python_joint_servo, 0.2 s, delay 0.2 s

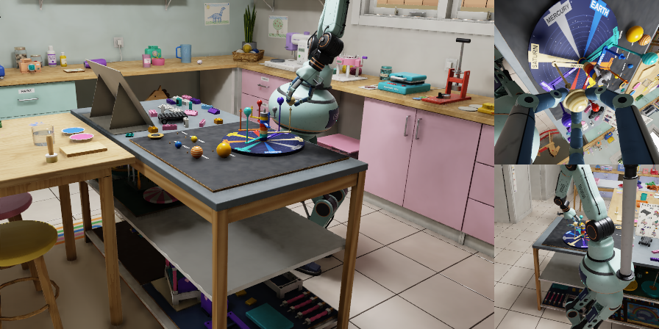R joints 70 21 123 -39 40 120, -7 -424 948, -50 -18 -85, -78 -33 53, 30, tips 0 -23 146, 20 11 146, -20 11 146. Torso joints 260. Base. Camera 638 -2156 1331, -41 85 -34, 90 44 2
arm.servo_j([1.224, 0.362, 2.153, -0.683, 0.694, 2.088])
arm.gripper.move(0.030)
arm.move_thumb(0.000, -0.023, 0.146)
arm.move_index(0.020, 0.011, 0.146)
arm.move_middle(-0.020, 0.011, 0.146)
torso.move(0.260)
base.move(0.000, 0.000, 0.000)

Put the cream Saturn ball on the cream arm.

arm.servo_j([1.226, 0.384, 2.156, -0.683, 0.668, 2.096])
arm.gripper.move(0.016)
arm.move_thumb(0.000, -0.016, 0.143)
arm.move_index(0.012, 0.006, 0.142)
arm.move_middle(-0.012, 0.005, 0.142)
